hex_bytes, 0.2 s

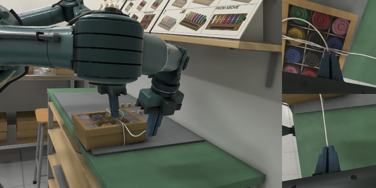R 50 251 668, -14 96 23, 83 -1 55, 2. L -64 262 832, 15 99 9, 49 1 -87, 2. Base. Camera 369, 2 22 97, 100 -9 0

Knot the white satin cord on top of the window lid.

800800800800800800F4A7BE7F48297F47E9800D57800800800
